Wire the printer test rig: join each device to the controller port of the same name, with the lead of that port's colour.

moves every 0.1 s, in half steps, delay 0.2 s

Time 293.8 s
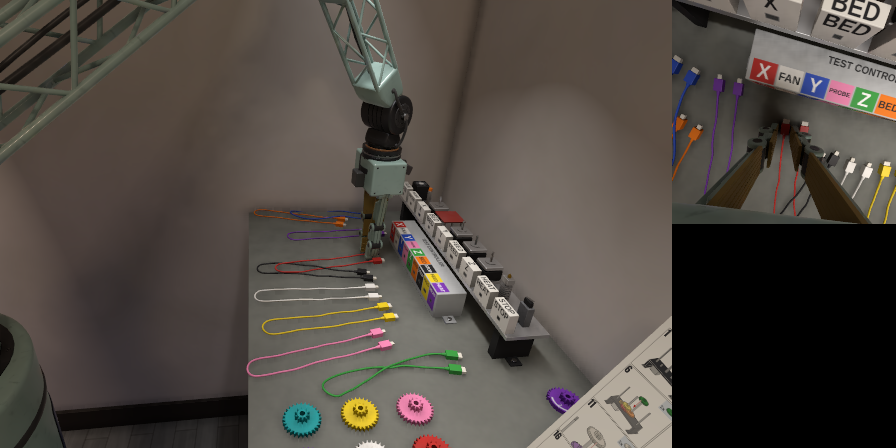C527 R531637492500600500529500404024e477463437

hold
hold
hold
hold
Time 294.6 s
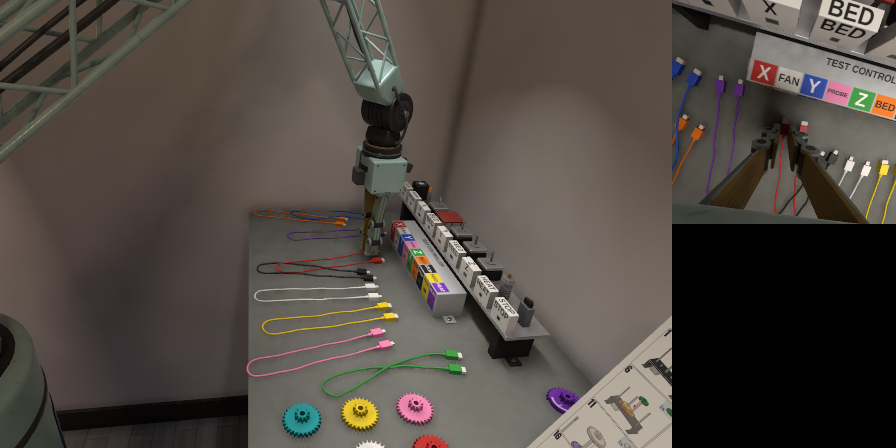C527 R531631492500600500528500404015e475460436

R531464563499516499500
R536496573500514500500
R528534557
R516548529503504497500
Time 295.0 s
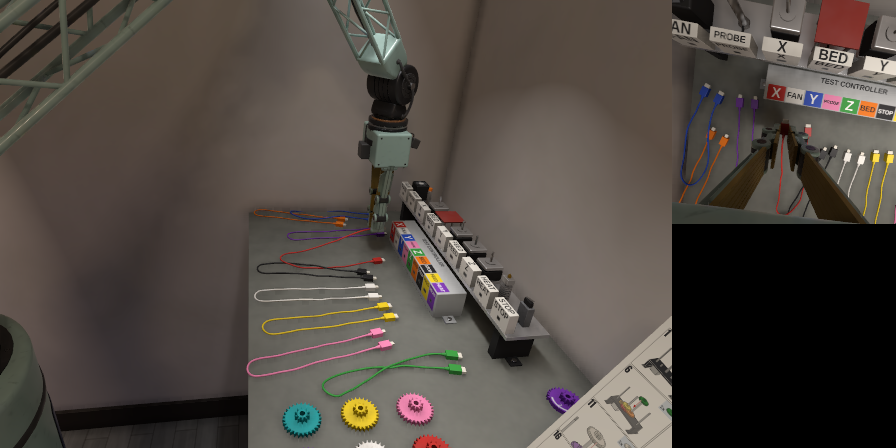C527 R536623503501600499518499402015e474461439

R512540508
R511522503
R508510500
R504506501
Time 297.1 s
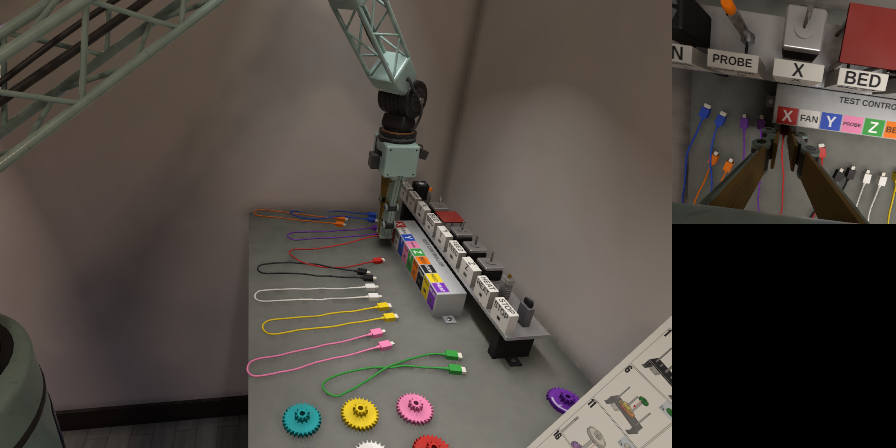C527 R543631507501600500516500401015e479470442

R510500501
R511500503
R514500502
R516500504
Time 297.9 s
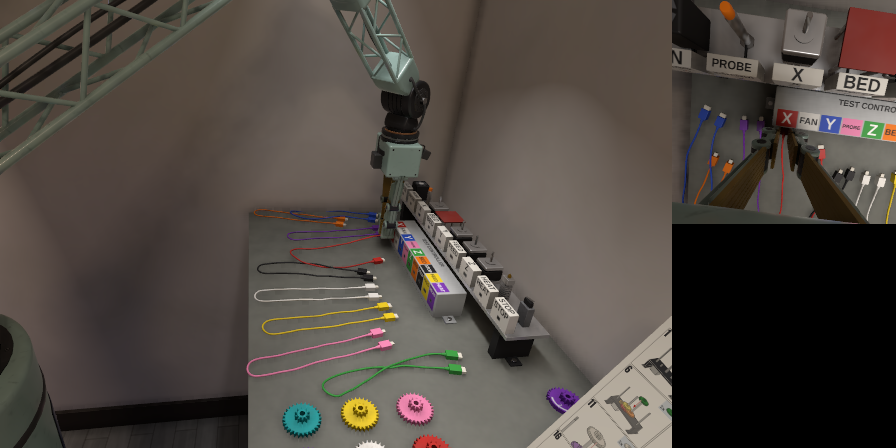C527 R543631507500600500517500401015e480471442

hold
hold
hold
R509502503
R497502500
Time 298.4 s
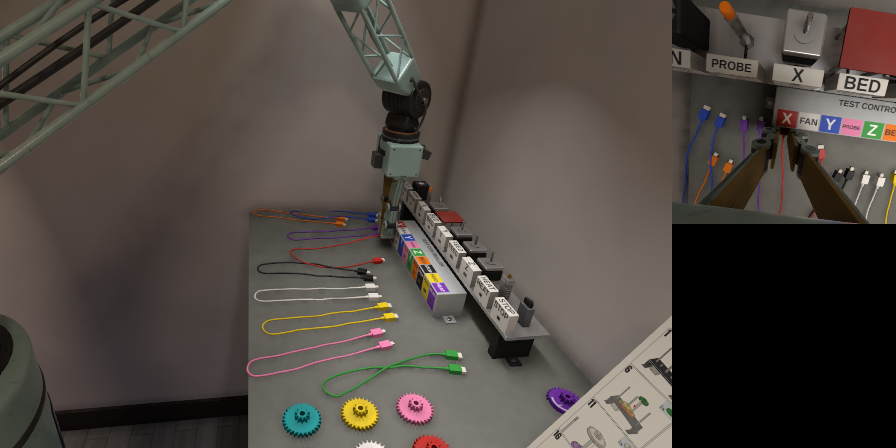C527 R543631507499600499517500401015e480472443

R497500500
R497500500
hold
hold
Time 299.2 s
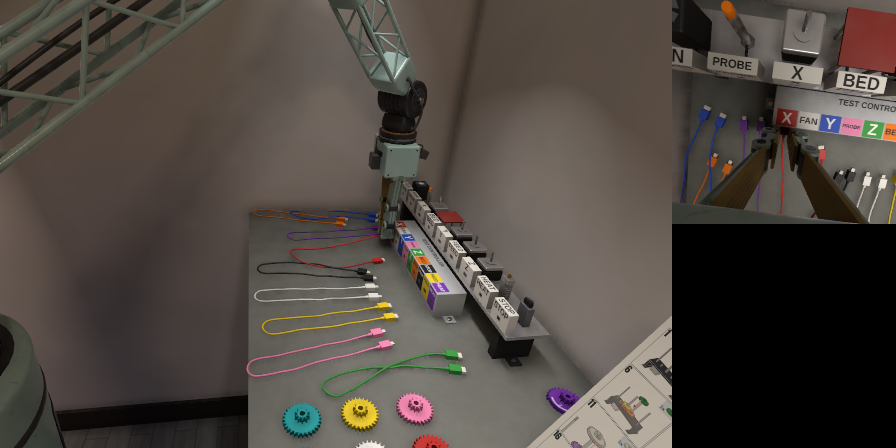C527 R543631507502600500517500401023e479470442

hold
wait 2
R499470499500498500503
R494442492500494500500
R491422463500486500500
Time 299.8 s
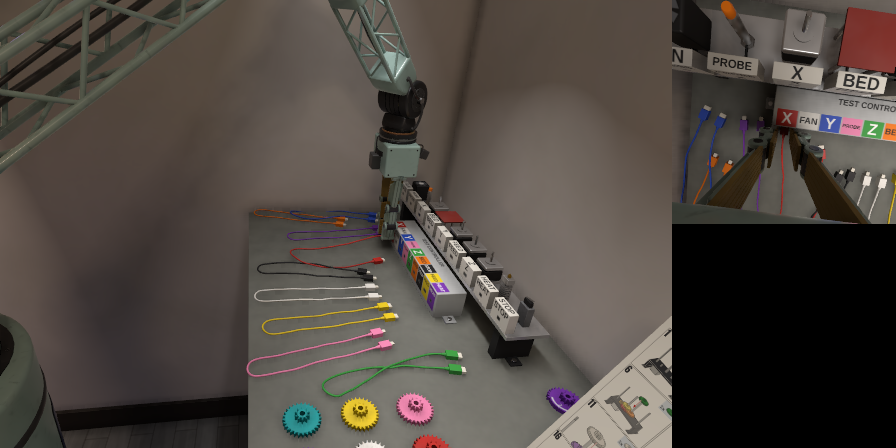C527 R543630507502600500517500401023e478469442

R490436435499478501500
R489460415499474504500
R489482413499476504500
R491500431497484503500
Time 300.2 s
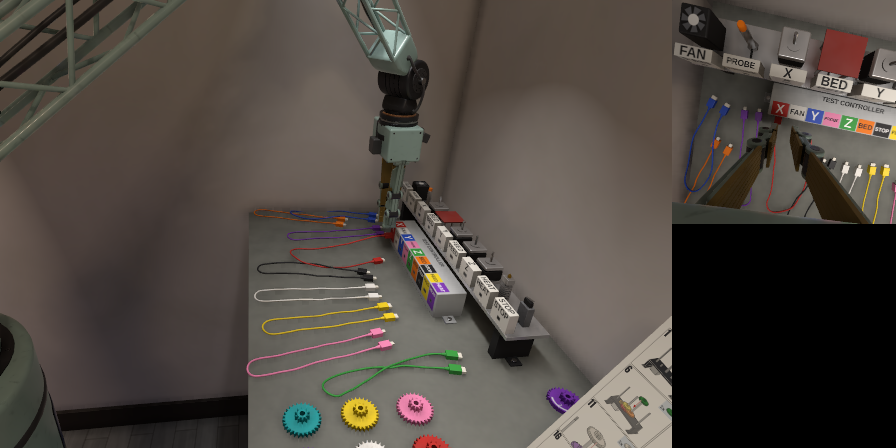C527 R541617498502600501528500404026e474456432

R493502455497492503500
R498500479
R500500489
hold
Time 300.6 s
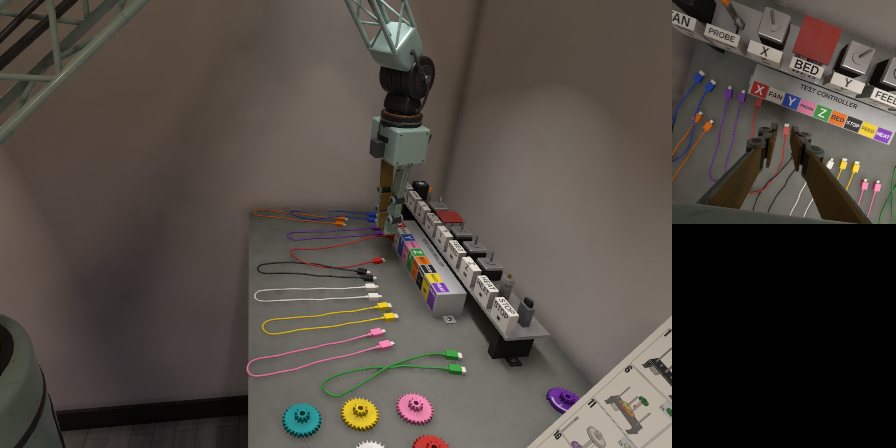C527 R539616486501600501538501407026e475451426

hold
hold
R489518495
R476536491500498500500
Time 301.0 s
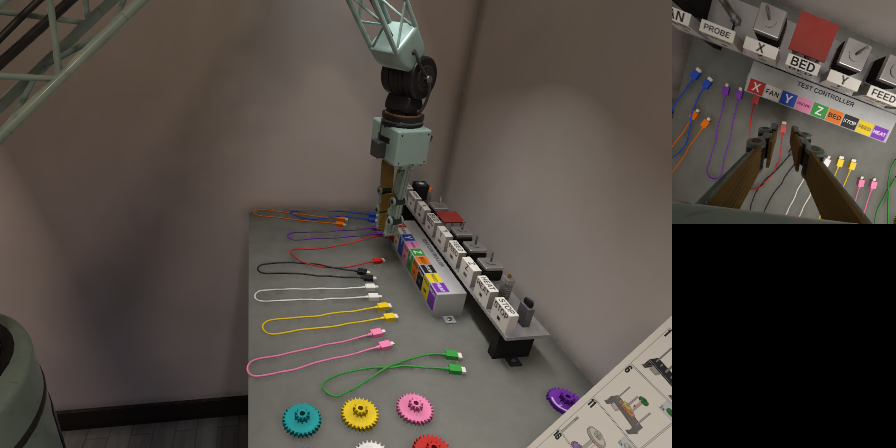C527 R539616485500600500538500407026e475452426

R470558488
R476566491500498500500
R486568492
R494560497
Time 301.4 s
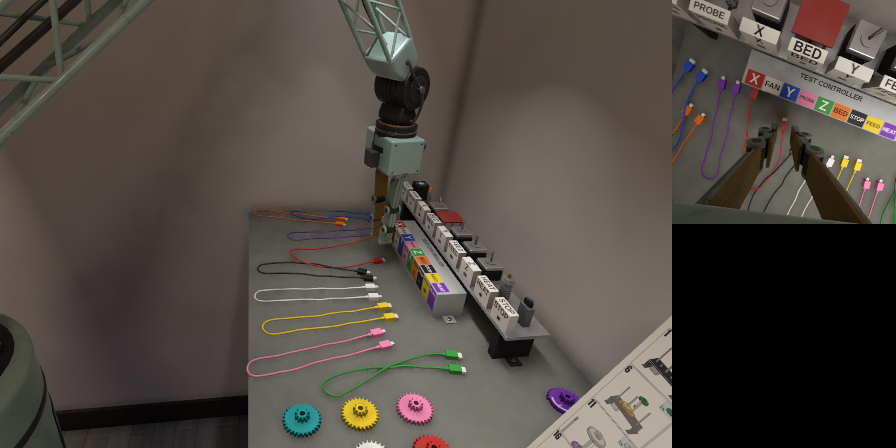C527 R534626483500600500539500408026e476454429

R499544499
R501528501
R500514500
hold
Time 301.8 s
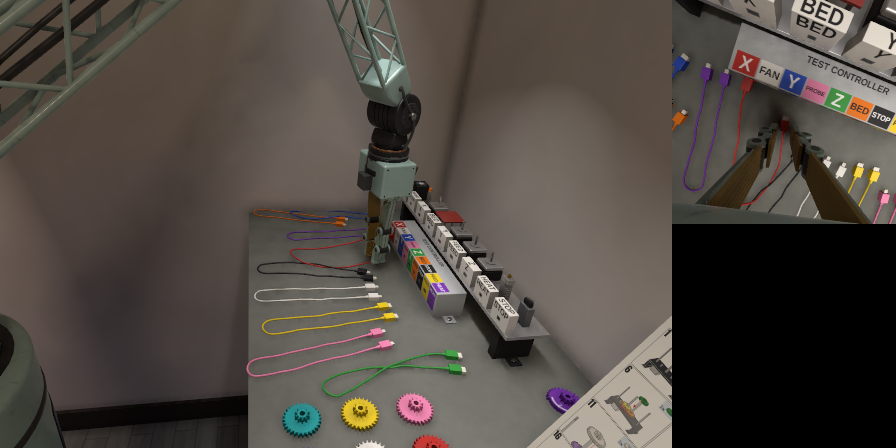C527 R534636483500600500539500408026e479460432

hold
R500498500500500500474
hold
hold
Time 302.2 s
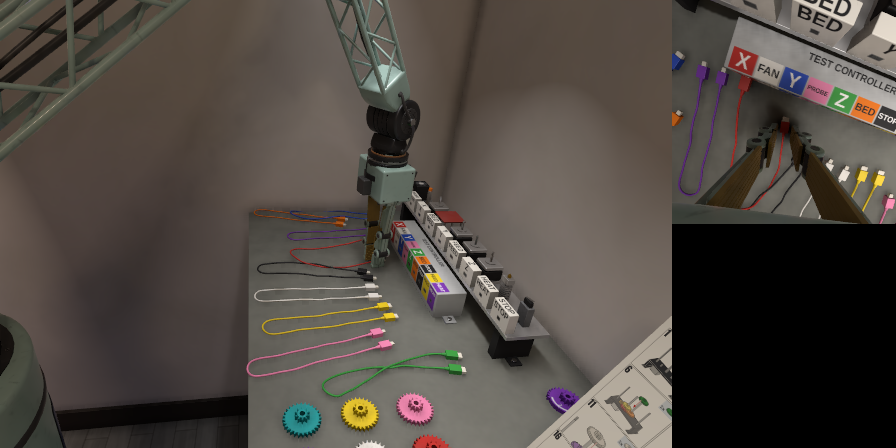C527 R534637483500600500539500408026e479460432

hold
hold
hold
hold
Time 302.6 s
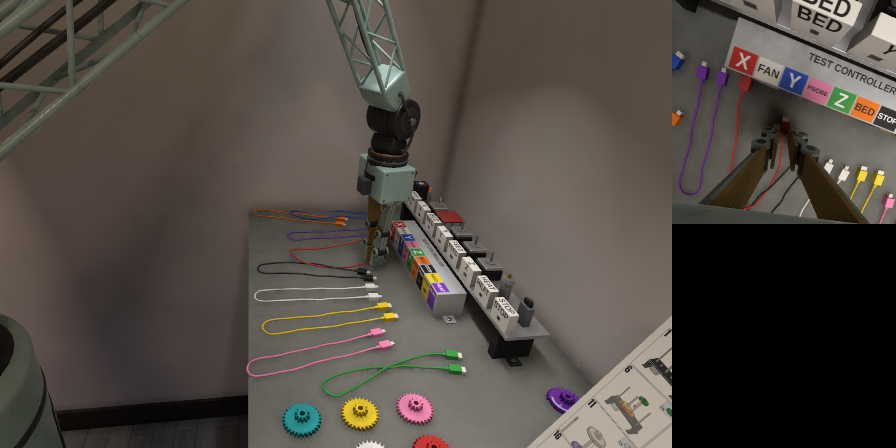C527 R534637483500600500539500408015e479460432

hold
R500472500500502500500
R501442501500504500500
R504412507500510500500
R513408521499516499500
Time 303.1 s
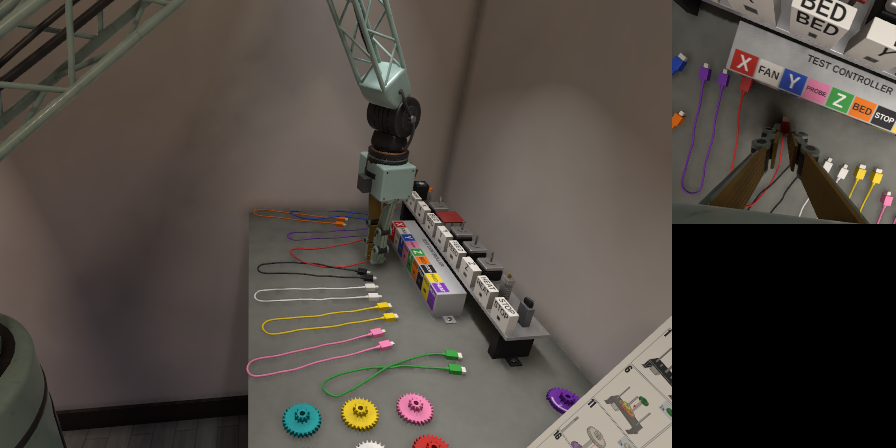C527 R534631483500600500537500407015e477457430

R531424549499520499500
R549450577499522499500
R560484590500520500500
R560500590501516499500
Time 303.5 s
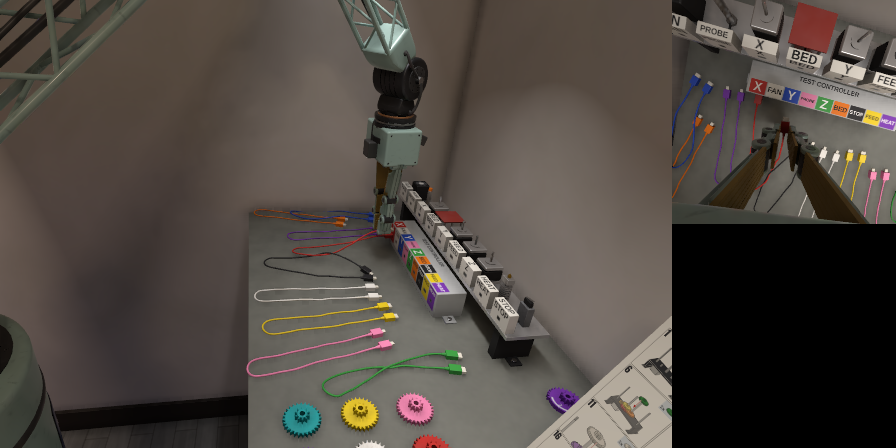C527 R539615492501600500525500403015e474454430

R557508576503510497500
R552510555504506496500
R542508532
R529504513
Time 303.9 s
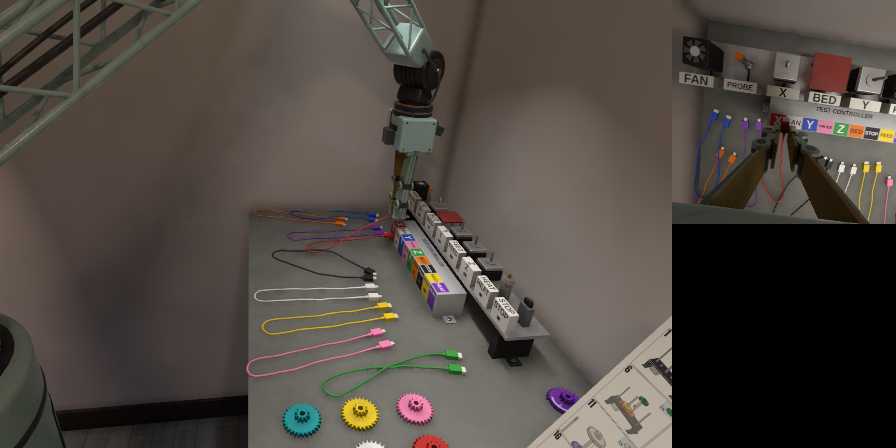C527 R551615507500600498517498401015e480467438

R516502504
R507500501
R503500500
hold
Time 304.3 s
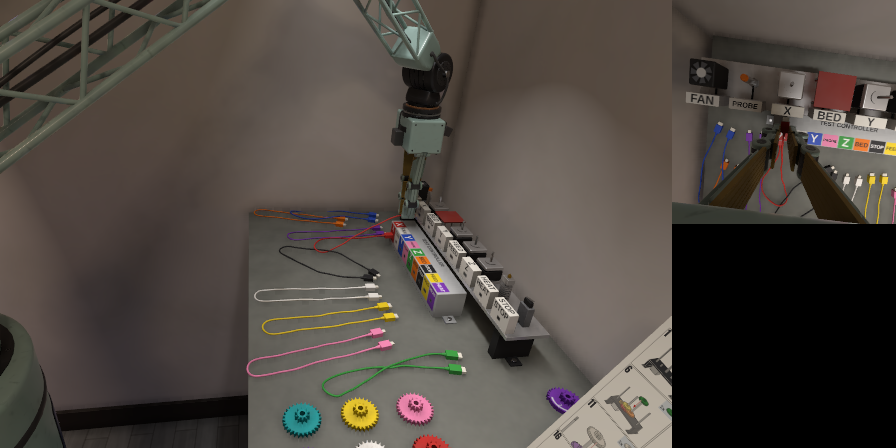C527 R555616509502600501516500401015e481469439

hold
hold
R504500501
R506500503
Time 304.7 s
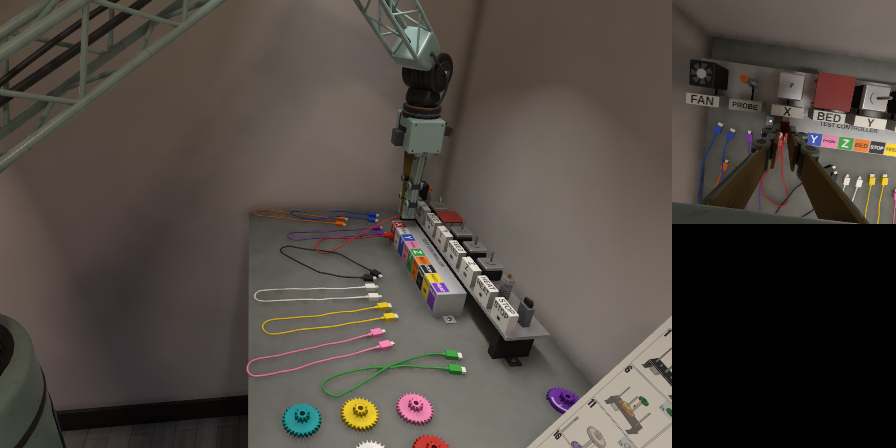C527 R555616509502600500516500401015e481469439

R509500503
R510500501
R513500501
R516500501
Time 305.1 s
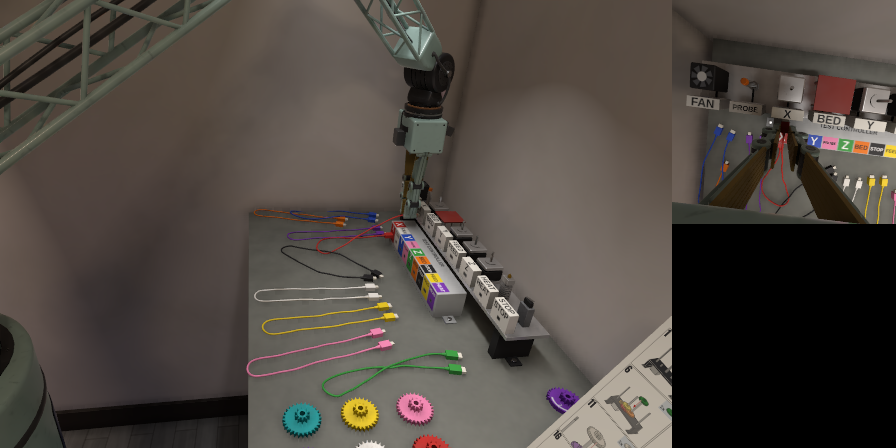C527 R556616509502600500516500401015e482470439

R521500504
R523500505
R521502504
hold
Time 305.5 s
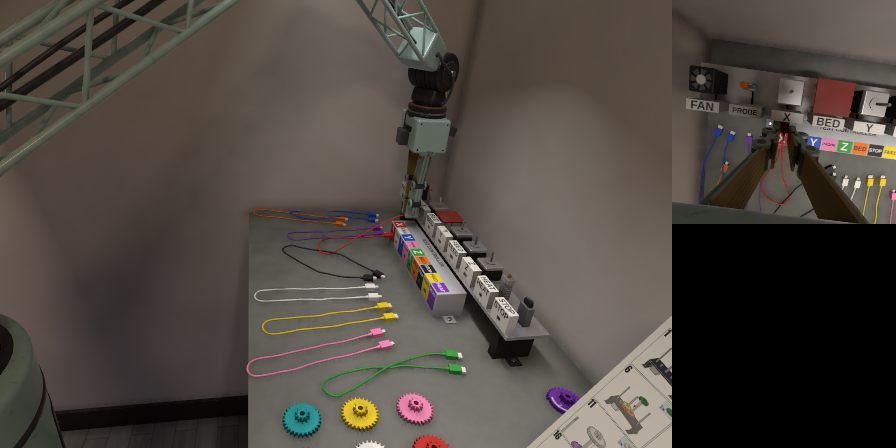C527 R558616509500600499516499401015e484472439

hold
R504502501
R497502500
hold
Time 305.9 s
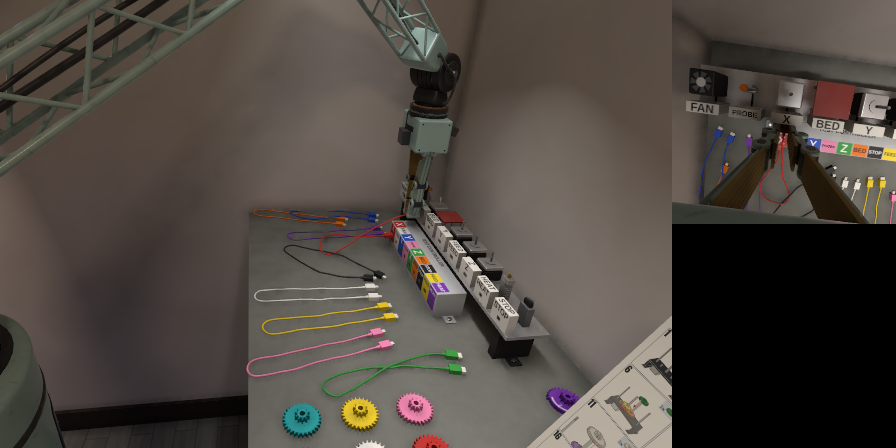C527 R558616509500600500516500401015e484472439

R499500499
R499500499
hold
R499500499500500500510
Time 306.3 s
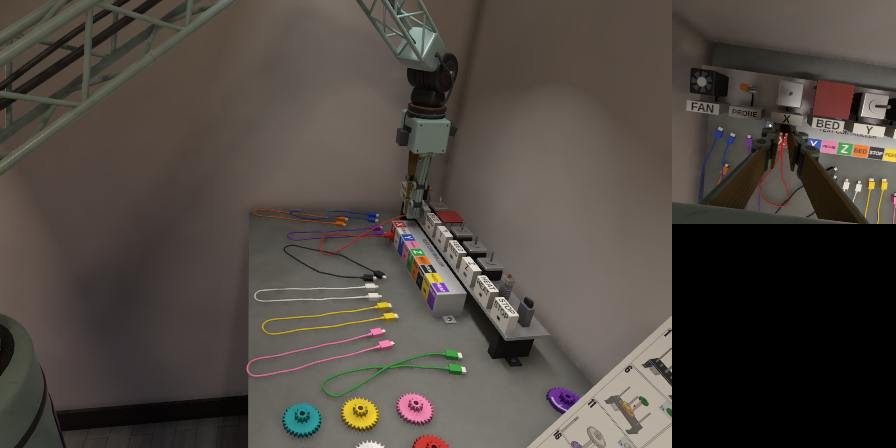C527 R558616509502600501516500401015e483471439

R500500500499500501508
hold
hold
hold
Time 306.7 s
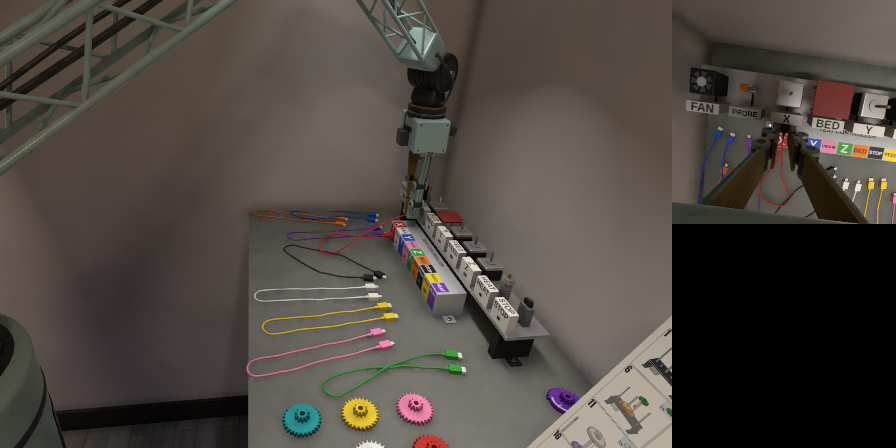C527 R558616509502600500517500401023e483471439

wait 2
R492482509
R481466523500502500503
R466466550500512500500
R457486577500522500500
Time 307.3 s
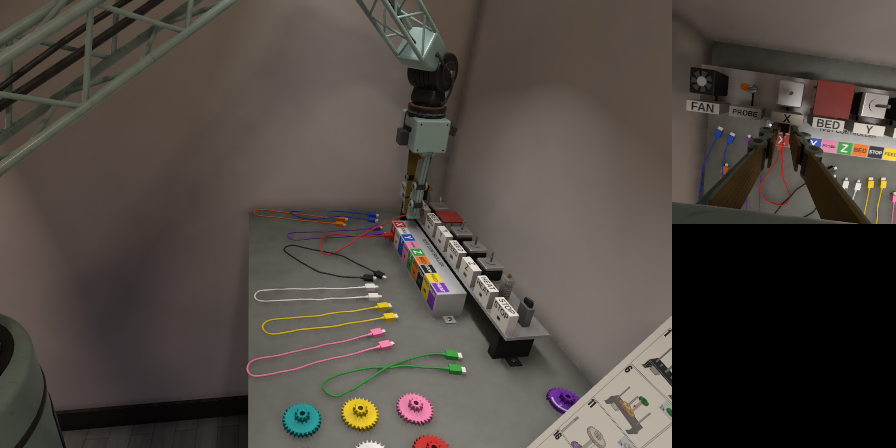C527 R557614510501600500516500401023e481470439

R450504593499528501500
R449508595500532503500
R454516583501528501500
R462524569501522501500
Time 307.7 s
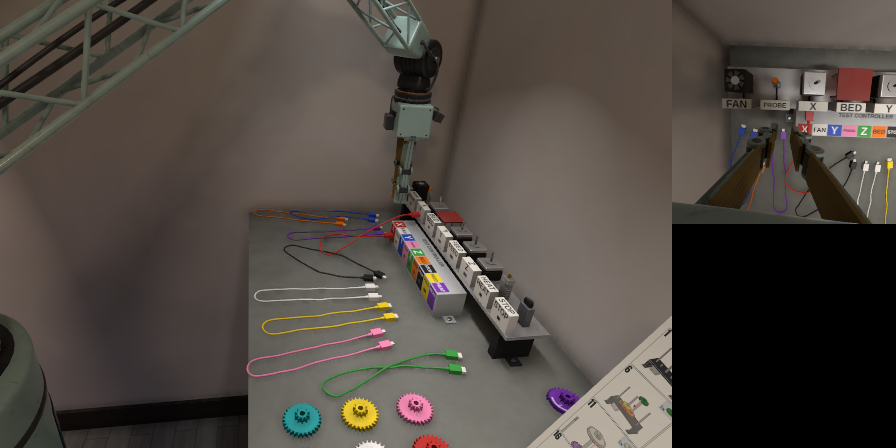C527 R546611529501600499497499400026e476475449

R473524549501514501500
R485518530
R493510513
R497504506
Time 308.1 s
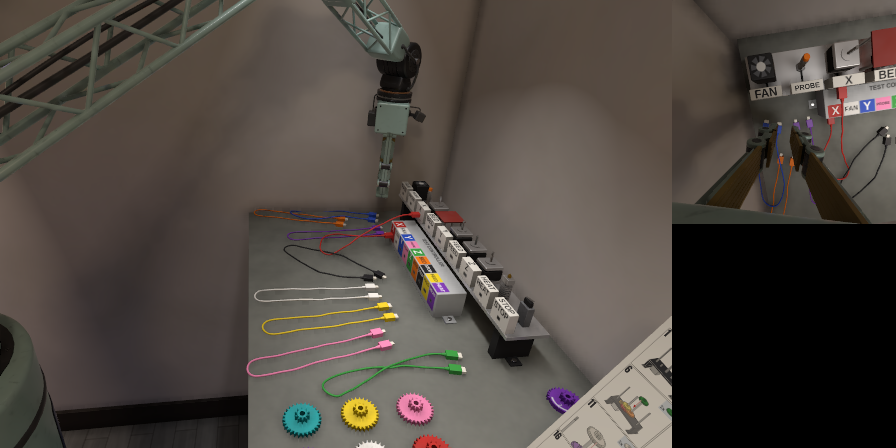C527 R540615539500600498486498401026e473482457

R500502503503500500500
hold
hold
hold
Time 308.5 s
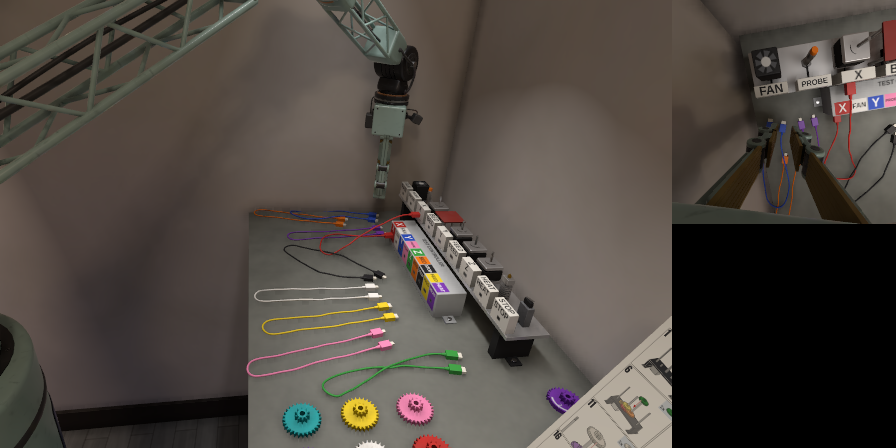C527 R540616540500600500486500401026e473482457

R487516502500502500497
R476536505
R470558505500502500500
R476566505500502500500
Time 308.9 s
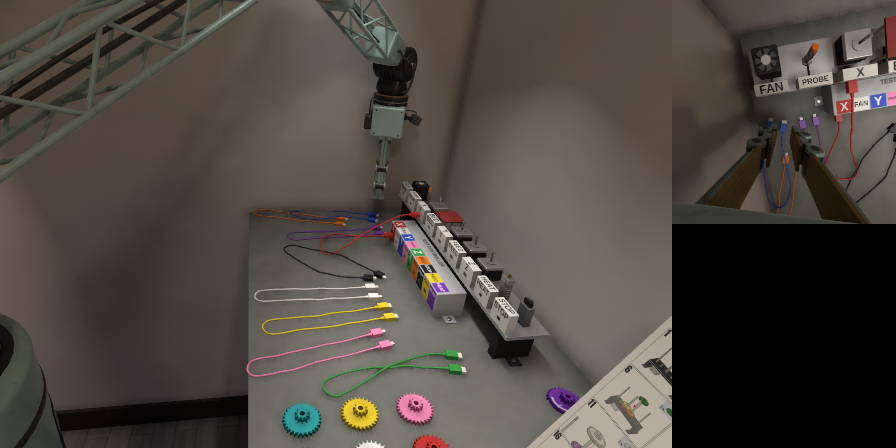C527 R538619541500600500485500401026e473482458

R486568503
R496560502
R500542500
R500526500
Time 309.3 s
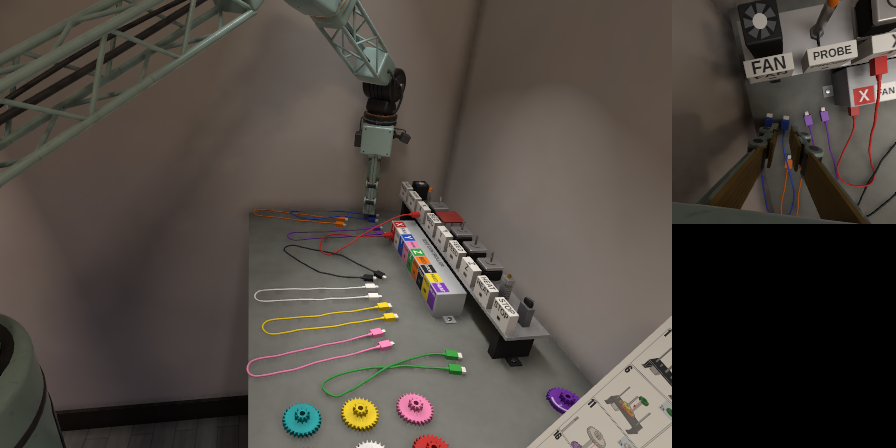C527 R534633541500600499484499401023e473488461

R500514500
hold
hold
R500498500500500500477
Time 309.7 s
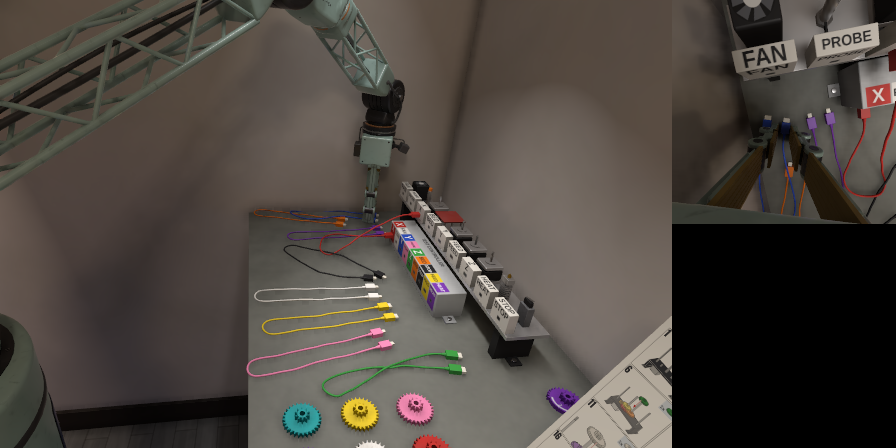C527 R534636541500600500484500401023e474490462

hold
hold
hold
hold
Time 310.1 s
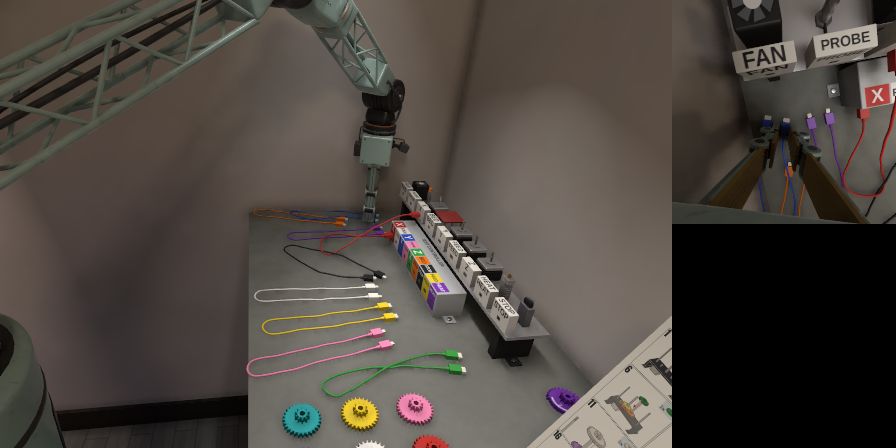C527 R534636541500600500484500401015e474490462

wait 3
R500476500
R500448500
R500418497500496500500
R500410492500492500500
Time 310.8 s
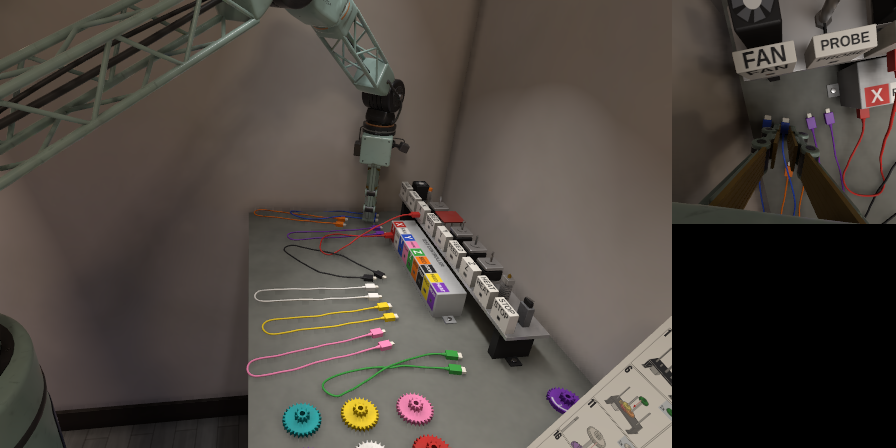C527 R534631541500600500484500401015e473487461

R502412469499488501500
R506422445499486501500
R509452418499484501500
R512476401499482501500
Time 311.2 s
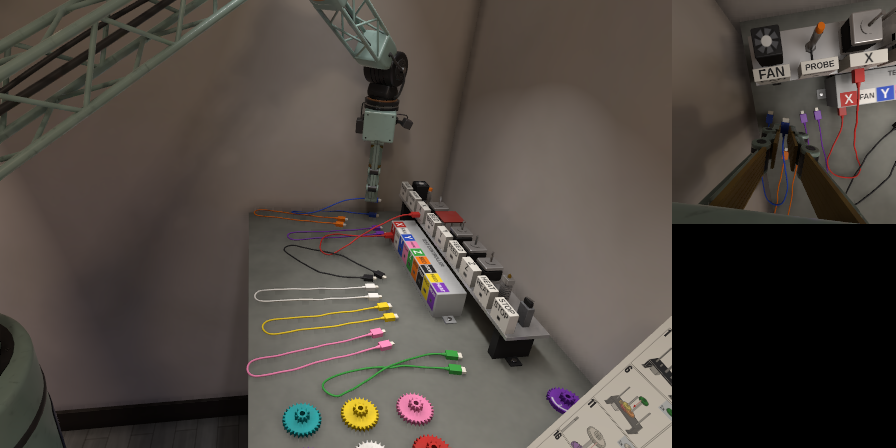C527 R535614536501600501492501400015e470474453

R513496394497482500500
R513498391497482500500
R511500392497482500500
R511502392497484500500
